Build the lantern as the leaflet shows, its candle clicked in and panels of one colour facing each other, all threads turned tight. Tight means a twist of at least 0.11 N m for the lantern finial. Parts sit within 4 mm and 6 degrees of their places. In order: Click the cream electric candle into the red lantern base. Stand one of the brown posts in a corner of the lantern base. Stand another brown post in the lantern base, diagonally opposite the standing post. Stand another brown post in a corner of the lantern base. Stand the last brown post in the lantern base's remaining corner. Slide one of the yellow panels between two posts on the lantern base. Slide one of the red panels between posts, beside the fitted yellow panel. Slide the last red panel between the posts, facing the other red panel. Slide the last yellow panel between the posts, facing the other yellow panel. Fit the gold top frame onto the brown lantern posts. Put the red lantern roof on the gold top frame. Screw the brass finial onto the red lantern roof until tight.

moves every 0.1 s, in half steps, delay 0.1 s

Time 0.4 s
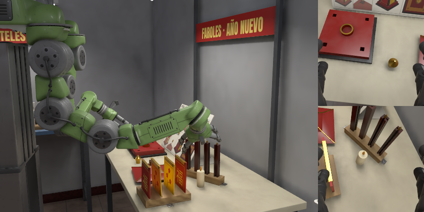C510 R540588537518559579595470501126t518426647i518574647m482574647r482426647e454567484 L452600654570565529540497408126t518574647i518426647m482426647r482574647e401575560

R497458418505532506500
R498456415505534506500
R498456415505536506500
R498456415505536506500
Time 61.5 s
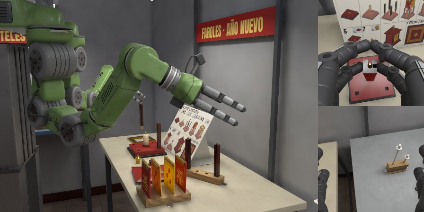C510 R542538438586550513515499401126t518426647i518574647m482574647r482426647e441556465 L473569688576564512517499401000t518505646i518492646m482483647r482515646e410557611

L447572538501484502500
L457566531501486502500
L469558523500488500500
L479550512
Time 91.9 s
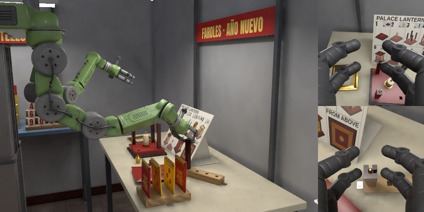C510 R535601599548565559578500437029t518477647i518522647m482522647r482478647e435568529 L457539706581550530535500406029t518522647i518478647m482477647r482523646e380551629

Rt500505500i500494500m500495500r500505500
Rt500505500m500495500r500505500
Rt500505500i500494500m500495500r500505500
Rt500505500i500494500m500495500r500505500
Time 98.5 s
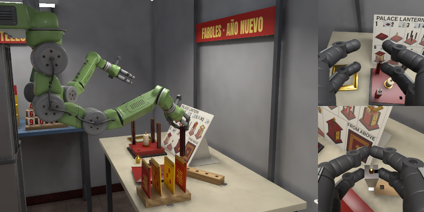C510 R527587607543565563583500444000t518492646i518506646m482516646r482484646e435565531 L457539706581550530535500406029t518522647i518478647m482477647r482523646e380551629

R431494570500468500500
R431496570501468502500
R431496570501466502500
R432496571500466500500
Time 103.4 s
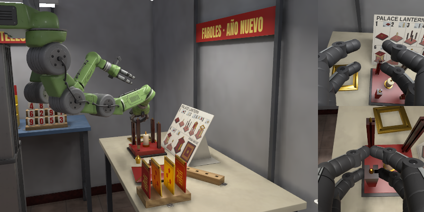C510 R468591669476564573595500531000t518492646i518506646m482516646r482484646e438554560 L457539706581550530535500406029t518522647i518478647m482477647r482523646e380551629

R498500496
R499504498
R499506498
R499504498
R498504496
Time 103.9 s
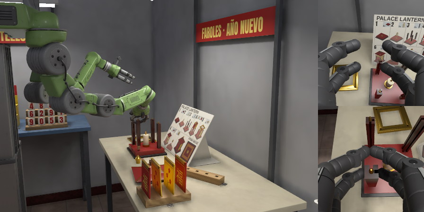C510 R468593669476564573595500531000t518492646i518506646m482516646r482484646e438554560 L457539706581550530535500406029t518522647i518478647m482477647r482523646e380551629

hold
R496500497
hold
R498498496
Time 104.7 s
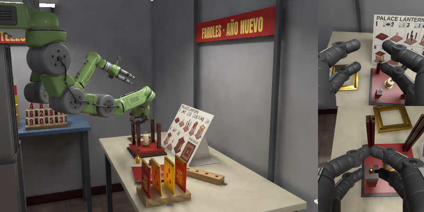C510 R468593669476564573595500531000t518492646i518506646m482516646r482484646e438555560 L457539706581550530535500406029t518522647i518478647m482477647r482523646e380551629

hold
hold
hold
hold
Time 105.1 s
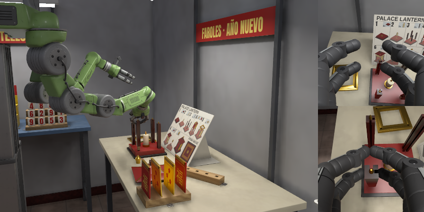C510 R468593669476564573595500531000t518492646i518506646m482516646r482484646e438554560 L457539706581550530535500406029t518522647i518478647m482477647r482523646e380551629

hold
hold
hold
hold
hold
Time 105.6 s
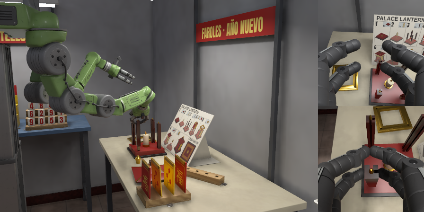C510 R468593669476564573595500531000t518492646i518506646m482516646r482484646e438554560 L457539706581550530535500406029t518522647i518478647m482477647r482523646e380551629

hold
hold
hold
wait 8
R499502498
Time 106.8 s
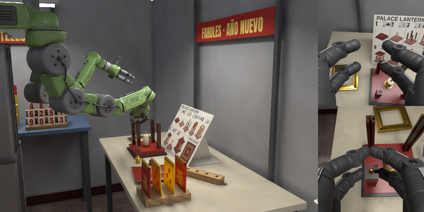C510 R468593669476564573595500531000t518492646i518506646m482516646r482484646e438554560 L457539706581550530535500406029t518522647i518478647m482477647r482523646e380551629

R499504498
R498506496
R498506496
R498510496
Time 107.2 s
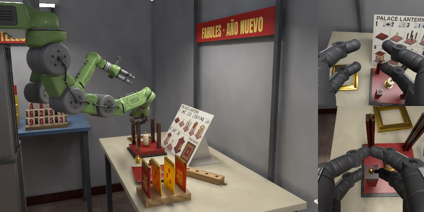C510 R468595669476564573595500531000t518492646i518506646m482516646r482484646e438555560 L457539706581550530535500406029t518522647i518478647m482477647r482523646e380551629

R498512496
R498516496
R498516496
R499514498
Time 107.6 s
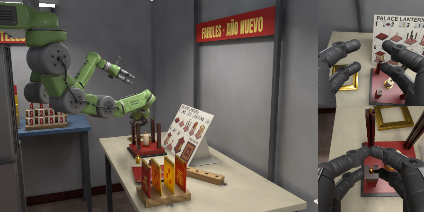C510 R468598669476564573595500531000t518492646i518506646m482516646r482484646e438556560 L457539706581550530535500406029t518522647i518478647m482477647r482523646e380551629

R499512498
R498508496
hold
hold
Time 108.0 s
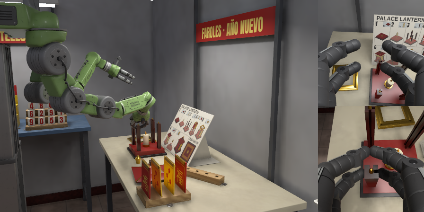C510 R468600669476564573595500531000t518492646i518506646m482516646r482484646e438556561 L457539706581550530535500406029t518522647i518478647m482477647r482523646e380551629

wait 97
Rt500501500i500498499m500496499r500504499
Rt500495500i500505500m500500499r500500499
Rt500488501i500513501m500504500r500495500
Rt500486501i500516501m500506500r500494500
Rm500506501r500494501
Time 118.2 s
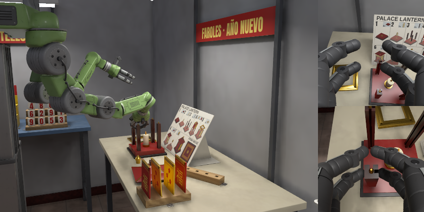C510 R468601669476564573595500531006t518487646i518510646m482517646r482483646e438556560 L457539706581550530535500406029t518522647i518478647m482477647r482523646e380551629

Rm500504500
Rm500501500r500499500
hold
hold
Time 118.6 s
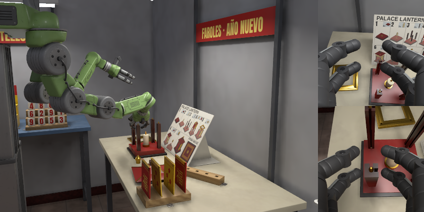C510 R468601669476564573595500531028t518477647i518522647m482523646r482477647e438556560 L457539706581550530535500406029t518522647i518478647m482477647r482523646e380551629

hold
hold
R500476487
R507454472
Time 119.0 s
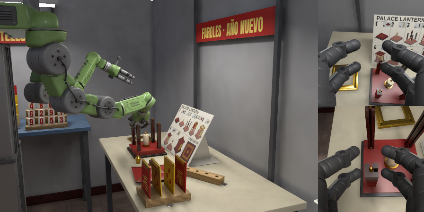C510 R468600669476564573595500531029t518477647i518522647m482523646r482478647e438556560 L457539706581550530535500406029t518522647i518478647m482477647r482523646e380551629

R515448447e501506469
R523452425498500501500t500503500i500497500m500498500r500503500e501512460
R528466408t500506500i500495500m500495500r500505500
R532478399498498501500 L498498496
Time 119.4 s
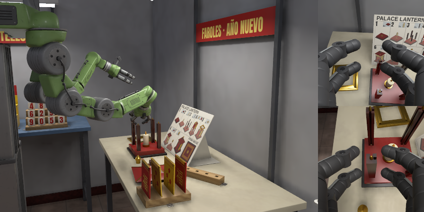C510 R471591659477565573595500531028t518478647i518522647m482522646r482478646e437558554 L457539706581550530535500406029t518522647i518478647m482477647r482523646e380551629

R532490394t500503499i500496499m500497499r500503499
R532494394496498502500t500509497i500486495m500487496r500513496
R532498394t500500499i500499500m500499500r500501500
R534498394t500498501i500502501
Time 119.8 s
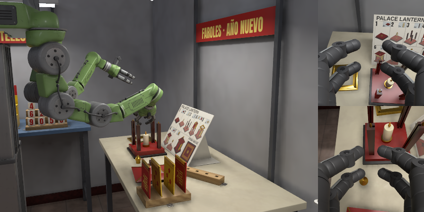C510 R479588638476565572595501531014t518485646i518515646m482516645r482485645e436561542 L457539706581550530535500406029t518522647i518478647m482477647r482523646e380551629

R534498394497498499500
R534498394496498500500r500497501
R534498394
R533498392496498502500
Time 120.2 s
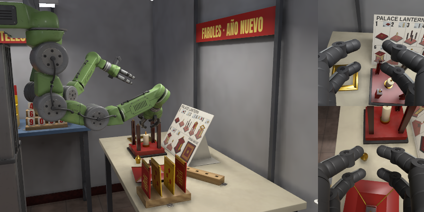C510 R486587616476567571595501531017t518483647i518516646m482517646r482484646e436561533 L457539706581550530535500406029t518522647i518478647m482477647r482523646e380551629

R532498393
R532498394
R534498394496498502500e517490470
R534496394e521490470
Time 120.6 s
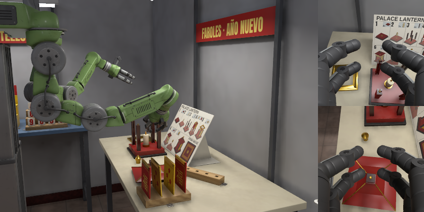C510 R493587593475567570595502532017t518483647i518516646m482517646r482483646e437560525 L457539706581550530535500406029t518522647i518478647m482477647r482523646e380551629

R534498394496500500500
R534498394
R532498394496498502500
R532496394
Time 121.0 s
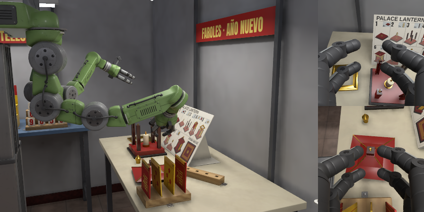C510 R501586571475569568595503532017t518483647i518516646m482517646r482483646e441557518 L457539706581550530535500406029t518522647i518478647m482477647r482523646e380551629

R532500397497498499500
R530504402497500499500
R525510416496500500500
R519516432
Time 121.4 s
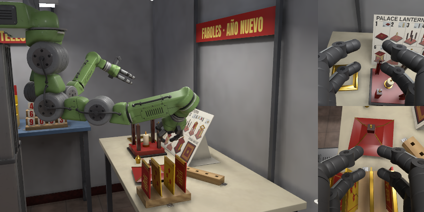C510 R508587550474570567594503533017t518483647i518516646m482517646r482483646e447550511 L457539706581550530535500406029t518522647i518478647m482477647r482523646e380551629

R511526457
R504530480
R499520494
Re504478500
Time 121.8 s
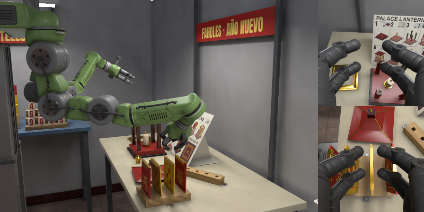C510 R511592540474570566594504533017t518483647i518516646m482517646r482483646e451550508 L457539706581550530535500406029t518522647i518478647m482477647r482523646e380551629

hold
hold
R494518507e497496504 Le501502502
R492538515
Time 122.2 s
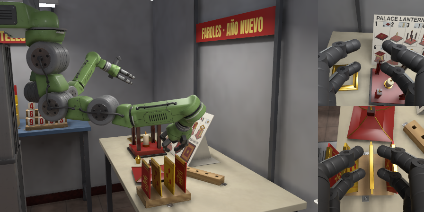C510 R511593539474571566594504533017t518483647i518516646m482517646r482483646e451550508 L457539706581550530535500406029t518522647i518478647m482477647r482523646e380551629

R490548520
R489550518
R492540515
R493530510
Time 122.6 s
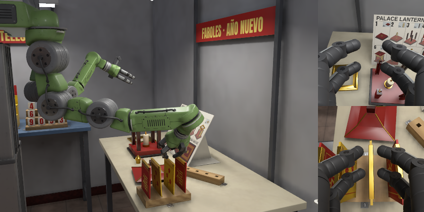C510 R510602543474571566594504533017t518483647i518516646m482517646r482483646e449554509 L457539706581550530535500406029t518522647i518478647m482477647r482523646e380551629

R495514504
hold
hold
Rt500503500i500498500m500498500r500503500
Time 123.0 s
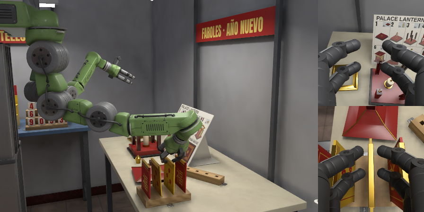C510 R509606545474571566594504533017t518483647i518516646m482517646r482483646e448556510 L457539706581550530535500406029t518522647i518478647m482477647r482523646e380551629

Rt500505500i500495500m500496500r500505500
Rt500505500
Rt500505500i500495500m500496500r500505500
Rt500505500i500495500m500496500r500505500
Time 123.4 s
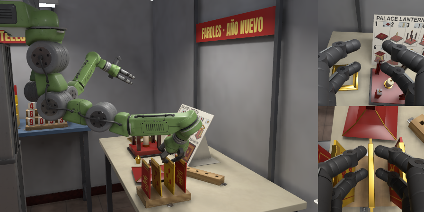C510 R509606545474571566594504533008t518488647i518512647m482514646r482488647e448556510 L457539706581550530535500406029t518522647i518478647m482477647r482523646e380551629

Rt500505500i500495500m500496500r500505500
Rt500505500i500495500m500501500r500501500
Rt500503500i500497500m500499500r500502500
Rt500505497i500492496m500491496r500510495
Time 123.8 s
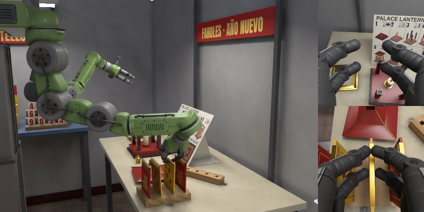C510 R509606545474571566594504533000t518493647i518508647m482513647r482490647e448556510 L457539706581550530535500406029t518522647i518478647m482477647r482523646e380551629

R498492501t500512493i500482490m500479491r500521490
R500484500t500513492i500480488m500477489r500522488
R499474498t500506497i500491495m500488495r500512495
R499466498t500500499i500499499m500496498r500505498
R497462499t500500499
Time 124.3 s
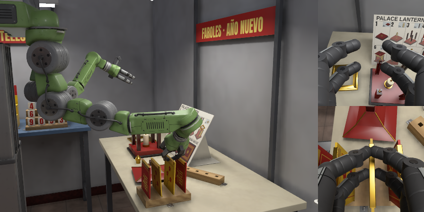C510 R509603545474571566594504533000t518495646i518506645m482511646r482491646e448555510 L457539706581550530535500406029t518522647i518478647m482477647r482523646e380551629

R498464501t500500499i500499499m500495498
R498478501
hold
hold
